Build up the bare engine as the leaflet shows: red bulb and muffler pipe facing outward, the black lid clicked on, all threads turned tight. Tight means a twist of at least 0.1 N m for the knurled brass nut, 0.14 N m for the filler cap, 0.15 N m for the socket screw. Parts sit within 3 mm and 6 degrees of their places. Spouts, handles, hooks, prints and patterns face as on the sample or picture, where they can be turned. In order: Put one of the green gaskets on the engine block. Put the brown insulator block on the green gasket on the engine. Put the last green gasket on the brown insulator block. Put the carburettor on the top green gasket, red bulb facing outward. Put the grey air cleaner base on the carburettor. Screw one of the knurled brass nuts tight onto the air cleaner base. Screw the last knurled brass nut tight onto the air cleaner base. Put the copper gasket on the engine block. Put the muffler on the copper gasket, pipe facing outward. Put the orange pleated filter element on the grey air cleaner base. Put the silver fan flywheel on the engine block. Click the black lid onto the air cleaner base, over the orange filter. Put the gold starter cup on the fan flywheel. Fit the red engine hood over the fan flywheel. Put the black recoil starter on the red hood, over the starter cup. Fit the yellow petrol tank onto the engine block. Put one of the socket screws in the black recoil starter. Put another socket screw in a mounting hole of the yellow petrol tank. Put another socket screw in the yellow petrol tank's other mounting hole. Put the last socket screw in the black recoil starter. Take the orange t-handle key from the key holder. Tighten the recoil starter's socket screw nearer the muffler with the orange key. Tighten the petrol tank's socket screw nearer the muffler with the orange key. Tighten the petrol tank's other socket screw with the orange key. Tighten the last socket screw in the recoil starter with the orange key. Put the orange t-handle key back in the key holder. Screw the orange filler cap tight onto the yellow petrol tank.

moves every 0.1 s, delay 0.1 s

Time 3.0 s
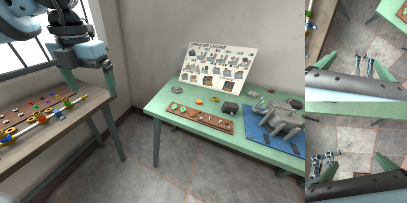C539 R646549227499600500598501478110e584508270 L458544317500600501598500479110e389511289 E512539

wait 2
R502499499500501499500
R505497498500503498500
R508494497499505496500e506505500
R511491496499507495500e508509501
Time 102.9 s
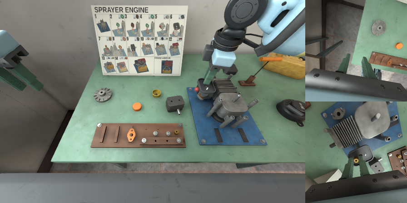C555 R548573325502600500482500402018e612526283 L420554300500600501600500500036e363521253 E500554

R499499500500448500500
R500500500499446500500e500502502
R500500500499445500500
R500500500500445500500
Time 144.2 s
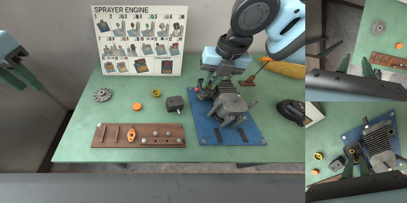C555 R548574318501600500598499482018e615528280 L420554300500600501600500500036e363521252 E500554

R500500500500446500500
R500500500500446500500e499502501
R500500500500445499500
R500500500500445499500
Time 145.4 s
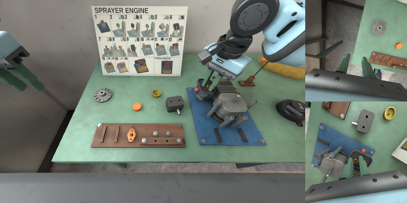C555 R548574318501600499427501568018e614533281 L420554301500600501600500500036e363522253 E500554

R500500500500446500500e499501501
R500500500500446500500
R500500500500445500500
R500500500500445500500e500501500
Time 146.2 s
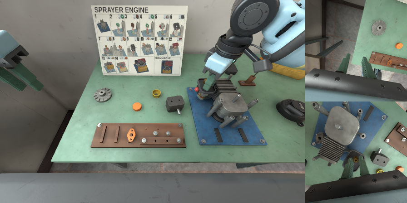C555 R548574318501600499434500425018e614535282 L420554300500600501600500500036e363521253 E500554

hold
R500500500500500500482
R500500500
hold
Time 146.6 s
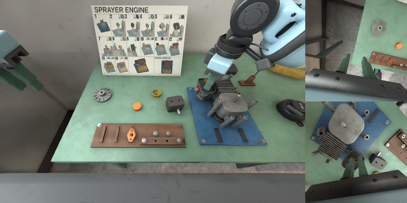C555 R548574318501600500439500421013e614535282 L420554300500600501600500500036e363521252 E500554

hold
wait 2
R500500500500523500500e501496499
R500500500500546500500
R500500500500554500500
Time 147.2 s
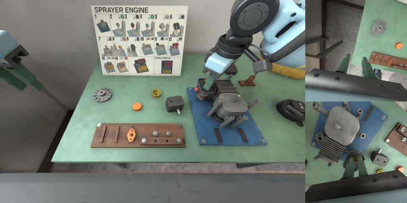C555 R548574318501600499422501437012e614535282 L420554300500600501600500500036e363522253 E500554

R499500500500554500500e500497500
R499500499500555500500
R499500499500555500500
R499500499500554500500e501496499
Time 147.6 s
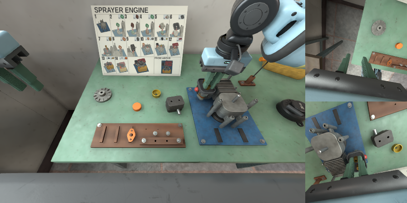C555 R548574318501600499401501515012e614534281 L420554300500600501600500500036e363521252 E500554

R498500499500554500500
R498500500500555500500
R498500500500554500500
R499500501501554500500e501496499
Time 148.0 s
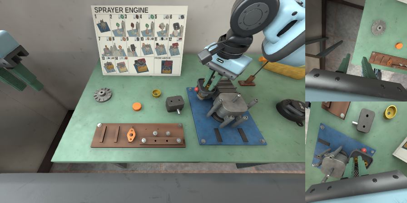C555 R548574318501600499443501582012e614533281 L420554300500600501600500500036e363521253 E500554

R498500501501555500500
R498499501500555501500
R498499501500554501500e501496499
R499499501501554500500
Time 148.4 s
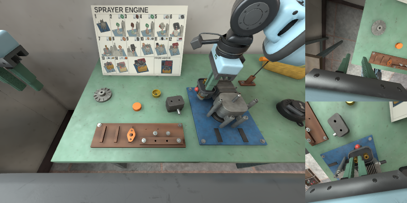C555 R548574318501600499521501598012e614532281 L420553300500600501600500500036e363521253 E500554

R499499501501555500500
R499499501501555501500e499496500
R498499501500555501500
R498499501500554501500
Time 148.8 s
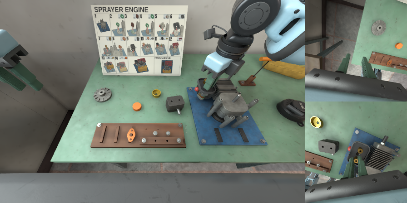C555 R548574318501600499586499550012e615530281 L420553300500600501600500500036e363521253 E500554

R499499501501554500500e499495500
R499499501501555500500
R499499501501555500500
R498499501500554501500e501495500
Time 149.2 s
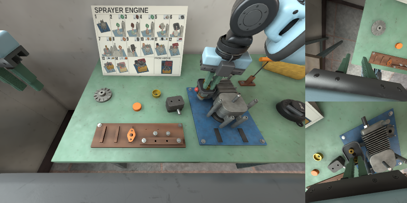C555 R548574318501600499596498471012e615529281 L420554300500600501600500500036e363521253 E500554

R498499501501554501500
R498499501501555500500
R499499501500552500500e500496499
R498499501500539501500
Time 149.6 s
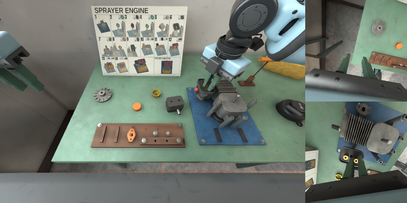C555 R548574318502600499544499410012e615528281 L420554301500600501600500500036e363522253 E500554

R498499501501526501500
R498499501501520501500
R498499501501518500500
R498499501500518500500
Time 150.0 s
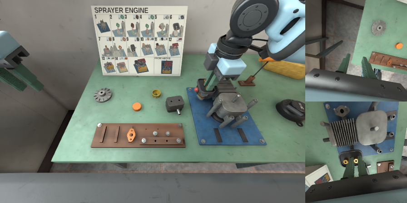C555 R548574318501600499505499400012e615527280 L420554300500600501600500500036e363522253 E500554

R498499501500516501500
R498499501501510501500e500496499
hold
hold
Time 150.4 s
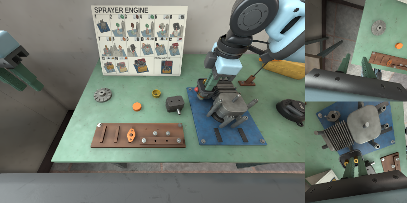C555 R548574318501600499486500401012e615526280 L420554300500600501600500500036e363521252 E500554

hold
R500500500500500500500
hold
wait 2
R499500500500500500510
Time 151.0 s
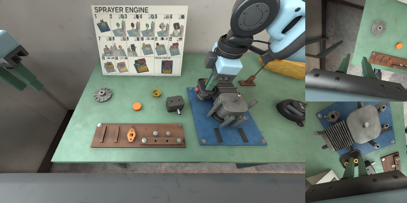C555 R548574317501600499486500401012e615525280 L420554300500600501600500500036e363521252 E500554

R499500500500500500506
R500500500500498500500
R500500501500481501500
R500499501500459501500
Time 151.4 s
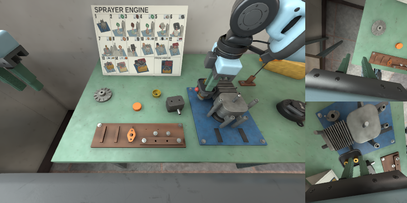C555 R548574317501600499487500401018e615525280 L420554300500600501600500500036e363521252 E500554

R500499501500448500500
R500500500500446500500e498500501
R499500500500446500500
R500499500500445500500
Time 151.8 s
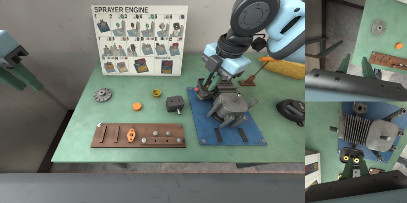C555 R548574318501600499554499416018e615527280 L420554300500600501600500500036e363521252 E500554

R500500500500445500500
R500501500500446500500e501504500
R500500500500445500500
R500500500500445500500
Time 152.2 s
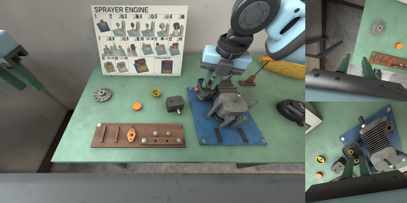C555 R548573318501600499598499482018e615529281 L420554300500600501600500500036e363521252 E500554

R500500500500445500500e499501501
R500500500500446500500
R500500500500446500500
R500500500500445500500e499502501
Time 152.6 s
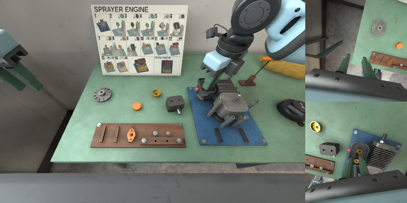C555 R548573318501600499580500560018e615530281 L420553300500600501600500500036e363521252 E500554

R500500500500445500500
R500500500500446500500
R500501500500446500500e500501500
R500500500500445500500
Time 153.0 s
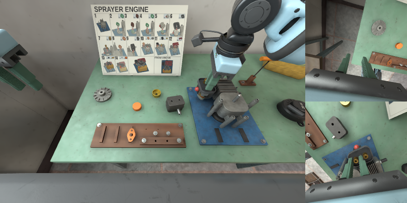C555 R548573318501600499510501599018e614531281 L420553300500600501600500500036e363521252 E500554

R500500499501445500500
R500501499500446500500
R500500500500446500500e499502501
R500499501500445500500
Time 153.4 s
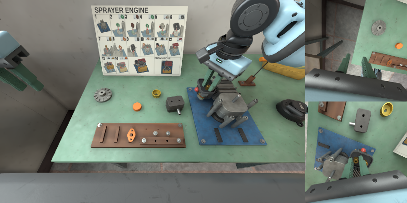C555 R548574318501600499434501575018e614533281 L420554300500600501600500500036e363521253 E500554

R500499500500445500500
R500500500500446500500e500501500
R500501500500445500500
R500500500500445500500
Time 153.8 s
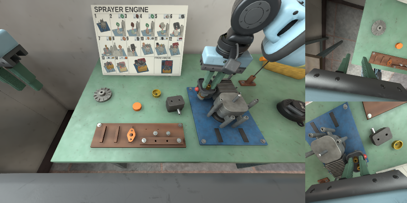C555 R548573318501600499400501503018e614534282 L420553300500600501600500500036e363521252 E500554

R500500500500445500500e500501500
R500500500500447500500
R500501500500464500500
R500502500500486500500
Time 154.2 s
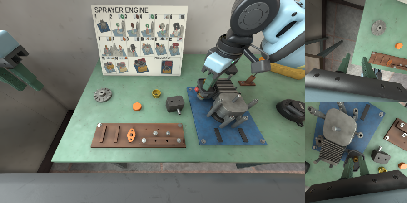C555 R548574318501600500430501429018e614535282 L420554300500600501600500500036e363521253 E500554

hold
hold
R500500500500500500482
hold
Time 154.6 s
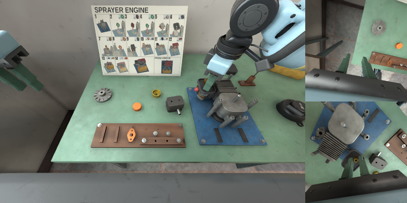C555 R548574318501600500439501421018e614535282 L420554300500600501600500500036e363521252 E500554

hold
hold
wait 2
R500500500500523500500
R500500500500546500500e500497500
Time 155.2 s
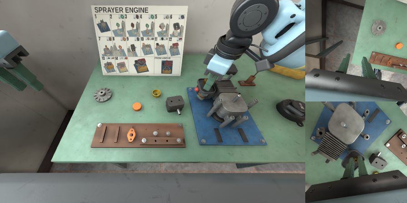C555 R548574318501600500436501423012e614535282 L420554300500600501600500500036e363521252 E500554

R500500500500554500500
R499500499500554500500
R499500499500554500500e501496499
R499500499500554500500
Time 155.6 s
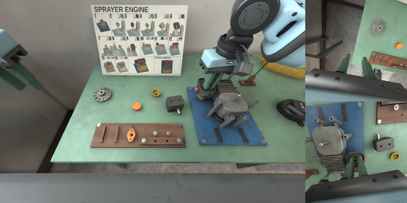C555 R548574318501600500400501493012e614534282 L420553300500600501600500500036e363521252 E500554

R499500499500555501500
R498500499500555501500
R498500499500554500500e501495499
R498500500500554500500
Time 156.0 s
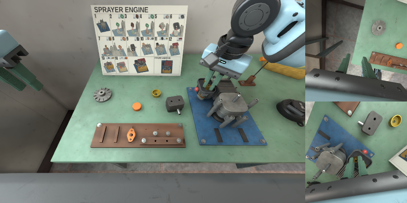C555 R548574318501600500427501569012e614534281 L420553300500600501600500500036e363521252 E500554

R498500501500555500500
R499500501500555501500
R498500501500554501500e501496499
R498499501500555500500
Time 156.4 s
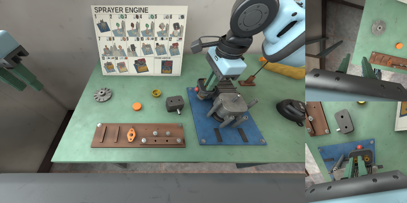C555 R548574318501600499501501600012e614533281 L420554300500600501600500500036e363521253 E500554

R499499501501555500500
R499499501501554500500e501497499
R498499501501554501500
R498499501500555501500e501496499
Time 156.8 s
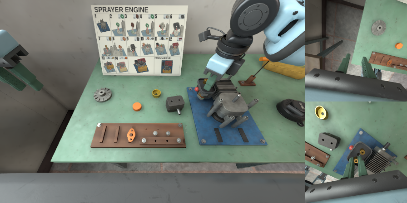C555 R548574318501600499574499568012e615531281 L420553300500600501600500500036e363521253 E500554

R498499501500555501500
R499499501501552500500
R499499501501539500500
R499499501500526500500e501496499
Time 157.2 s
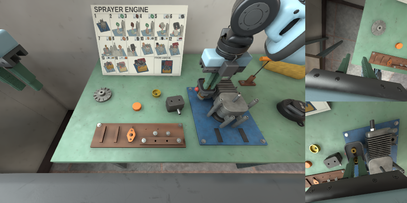C555 R548574317501600499600499496012e615530281 L420553300500600501600500500036e363521252 E500554

R498499501500520501500
R498499501501518501500
R498499501501518500500
R499499501500520500500
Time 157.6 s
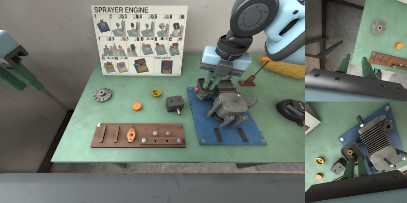C555 R548574318501600499594499466012e615529281 L420554300500600501600500500036e363521253 E500554

R499499501500533501500
R498499501501547501500e501495499
R498499501501553500500
R498499501501554500500
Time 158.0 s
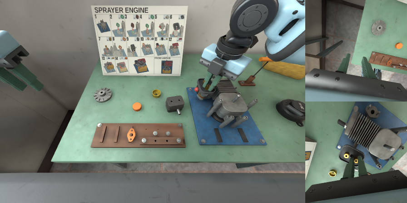C555 R548574318501600499569499427012e615528280 L420554300500600501600500500036e363521253 E500554

R498499501500554501500e501496498
R498499501500551501500
R498499501501532500500
R498499501501511500500
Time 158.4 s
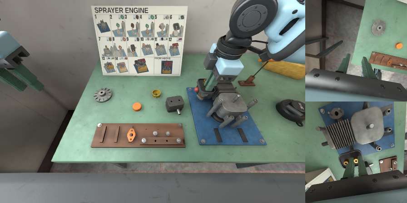C555 R548575318501600499490499400012e615527280 L420554301500600501600500500036e363522253 E500554

hold
hold
R500500500500500500500
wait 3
R499500500500500500510
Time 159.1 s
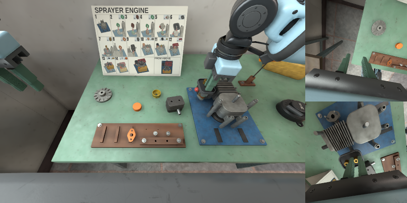C555 R548575318502600499486500401012e615527280 L420554301500600501600500500036e363522252 E500554

R499500500500500500506
hold
hold
R500500500500491501500
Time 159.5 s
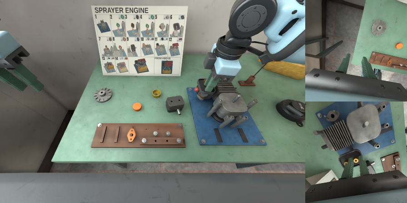C555 R548575318502600499486500401018e615527280 L420554301500600501600500500036e363522253 E500554

R500499501500470501500
R500499501500453500500
R499500500500446500500e500502501
R500500500500445500500
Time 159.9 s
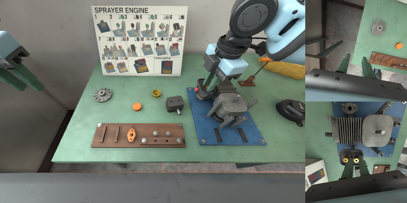C555 R548574318501600499535499406018e615528280 L420554301500600501600500500036e363522252 E500554

R500500500500446500500
R500500500500446500500e501504500
R500500500500445500500
R500500500500445500500e500500500
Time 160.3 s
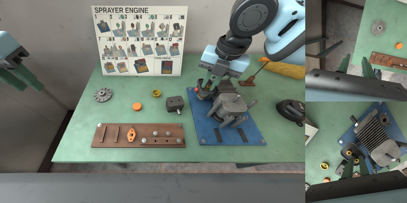C555 R548574318501600500593499462018e615529281 L420554300500600501600500500036e363521252 E500554

R500500500500445500500
R500500500500445500500
R500501500500446500500
R500500500500446500500e499502501
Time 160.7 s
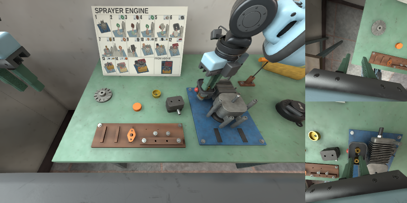C555 R548575318501600499590500543018e615531281 L420554301500600501600500500036e363522253 E500554

R500500500500445500500
R500500500500445500500
R500500500500446500500e500500500
R500500500500446500500
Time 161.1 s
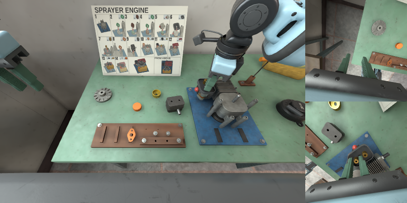C555 R548574318501600499530500595018e615532281 L420554300500600501600500500036e363522252 E500554

R500500500500445500500
R500500500500445500500
R500500500500446500500e500500500
R500500500501446500500
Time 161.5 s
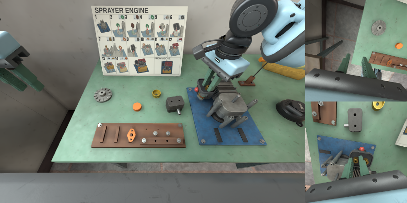C555 R548574318501600499451501587018e614534281 L420554301500600501600500500036e363522253 E500554

R500500500501445500500
R500500500500445500500
R500500500499446500500e499501501
R500500500500446500500
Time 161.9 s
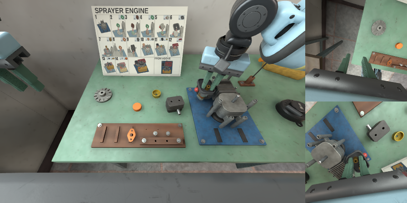C555 R548575318501600500403501523018e614535282 L420554301500600501600500500036e363522253 E500554

R500500500500445500500
R500500500500445500500e500501500
R500500500500446500500
R500500500500454500500
